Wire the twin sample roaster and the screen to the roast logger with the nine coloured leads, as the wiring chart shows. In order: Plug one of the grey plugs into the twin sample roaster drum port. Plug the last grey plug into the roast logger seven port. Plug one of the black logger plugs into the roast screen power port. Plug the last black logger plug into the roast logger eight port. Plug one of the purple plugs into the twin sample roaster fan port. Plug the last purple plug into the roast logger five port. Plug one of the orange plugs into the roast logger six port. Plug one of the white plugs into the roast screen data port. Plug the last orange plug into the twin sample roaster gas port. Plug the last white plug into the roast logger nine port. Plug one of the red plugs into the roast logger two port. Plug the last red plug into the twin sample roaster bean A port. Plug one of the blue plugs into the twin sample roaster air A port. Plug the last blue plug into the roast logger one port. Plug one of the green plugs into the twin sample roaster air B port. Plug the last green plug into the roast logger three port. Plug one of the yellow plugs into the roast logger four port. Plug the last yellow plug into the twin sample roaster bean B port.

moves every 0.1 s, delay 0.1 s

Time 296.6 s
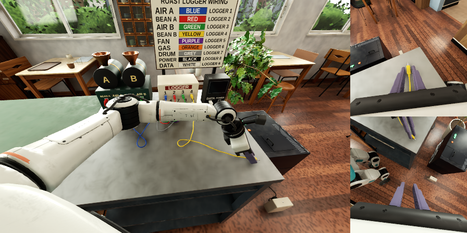C540 R615572252489597523589500545029e624541170 L579612320560579488482500402013e463555322 E523540

hold
hold
L497486501500499500500
L493471502500497500500
L488460505500492500500
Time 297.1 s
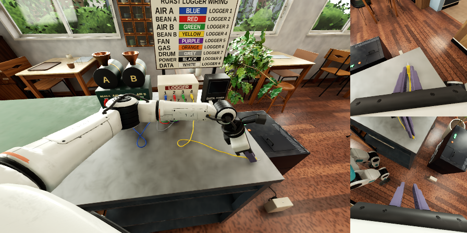C540 R615572252489597523589500545029e624541170 L578610320561579489482500402012e462554323 E523540

L483456508500487500500
L475460511500484500500
L467468514500483501500
L460478516499483501500
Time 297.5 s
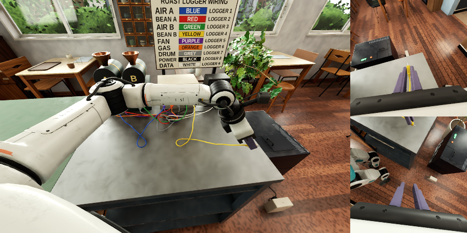C540 R615572252489597523589500545029e624541170 L570592323562579501500500400012e453543326 E523540

L455486518499482500500e460486502
L452490519500482500500
L451493520500482501500
L451495520499482501500
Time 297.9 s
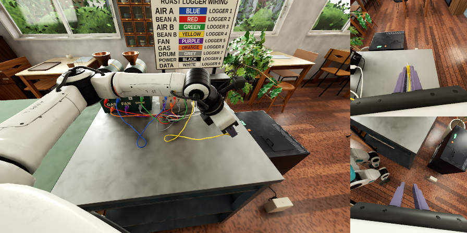C540 R615572252489597523589500545029e624541170 L551584331560578517528500404012e436537327 E523540

L450497520499482501500
L449498521500482501500
L448499521500483501500e461495487
L449499521500483501500
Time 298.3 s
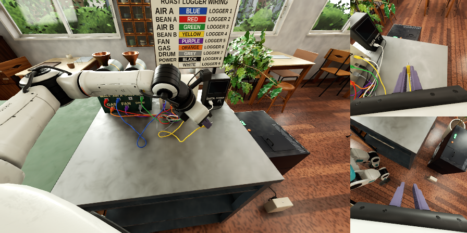C540 R615572252489597523589500545029e624541170 L528582340553579533553500415012e418536323 E523540

L449499521500482500500
L449500520499482500500
L449501520499483501500
L449501521500483501500
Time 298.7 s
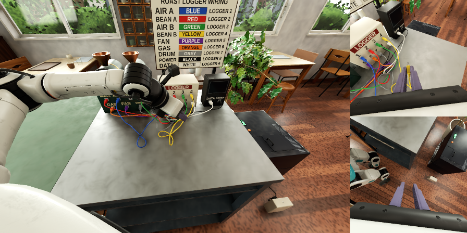C540 R615572252489597523589500545029e624541170 L505582349542579545574499432012e402536316 E523540

L449501521500483501500
L449500522500482501500e475498480
L449500522500482500500e479497480
L449500522500483500500
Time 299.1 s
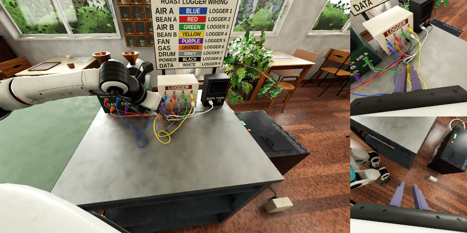C540 R615572252489597523589500545029e624541170 L483582358529579554589499454012e390536307 E523540

L449502523500483501500
L450501524500482501500
L451501525500482501500
L453502529500482500500
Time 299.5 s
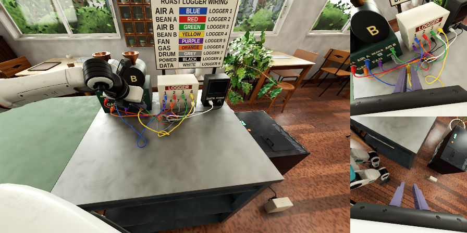C540 R615572252489597523589500545029e624541170 L460582369513579560598499480012e382537299 E523540

L457504531501483500500
L467507531501485501500
L479510528500489501500
L489513520500494500500
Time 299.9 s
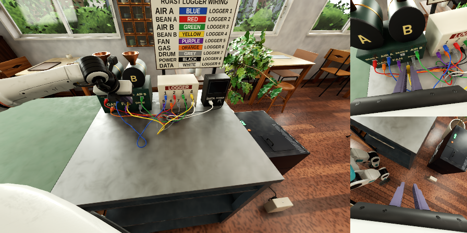C540 R615572252489597523589500545029e624541170 L441584382497579561600499505012e382538298 E523540

L496515512501498500500
L499510506501499500500
L500505502
L501502501
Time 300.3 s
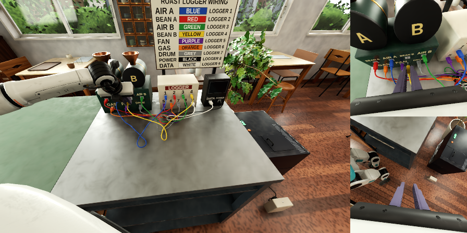C540 R615572252489597523589500545029e624541170 L438590388493579561599500511012e384539300 E523540

hold
hold
hold
hold
L500499504e501497502
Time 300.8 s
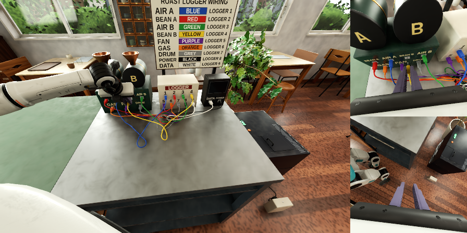C540 R615572252489597523589500545029e624541170 L438590388493579561599499511012e384539300 E523540

L499499509e503496505
L499500509
L499500507
L500499507
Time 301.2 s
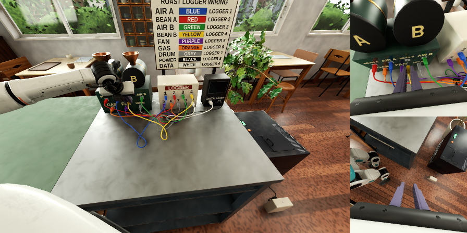C540 R615572252489597523589500545029e624541170 L438590391493579561599500511012e385538301 E523540

L500500506
L499500505
L499500505
L500499504
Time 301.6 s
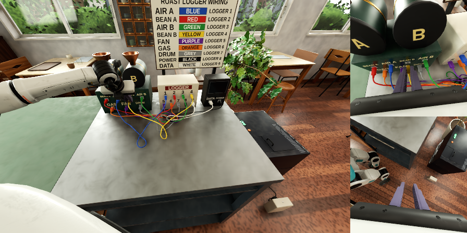C540 R615572252489597523589500545029e624541170 L438590394494579561599499511012e386538303 E523540

hold
hold
L500500507503500500500
L499501511504500500500
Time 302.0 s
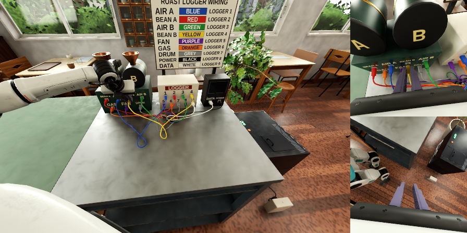C540 R615572252489597523589500545029e624541170 L438590394493579560599500511012e386538303 E523540

L499501512503501500500
L499501514
L499500513499500500500
L499500510498500500500
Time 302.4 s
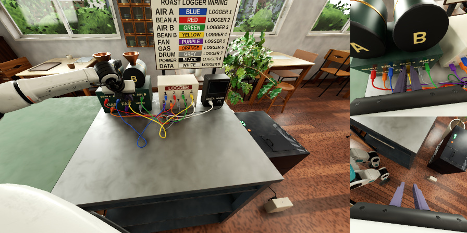C540 R615572252489597523589500545029e624541170 L437591397494578562599500511012e387539304 E523540

L499501510505500500500
L499502510511500501500
L499501510507500500500
L499500510500500499500
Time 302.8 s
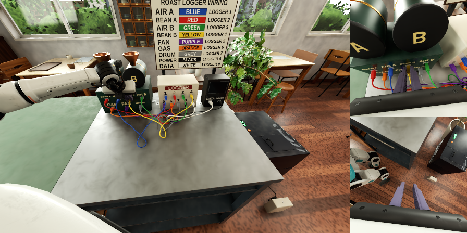C540 R615572252489597523589500545029e624541170 L437591397493576564599500511012e387539304 E523540

hold
hold
hold
L500499504501500500500
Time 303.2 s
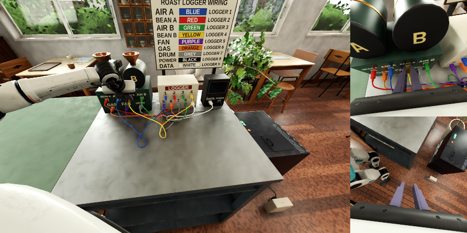C540 R615572252489597523589500545029e624541170 L437591397493578562599500511012e387539305 E523540

L500499499499501500500
L501499498
L501499498
hold
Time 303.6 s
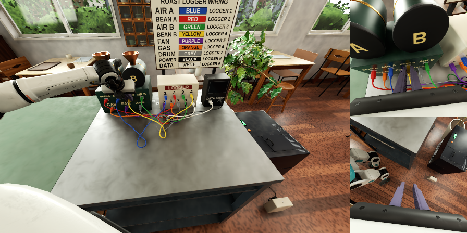C540 R615572252489597523589500545029e624541169 L437590396493579561599500511012e387539303 E523540

hold
L501499498499500500511
hold
hold
hold
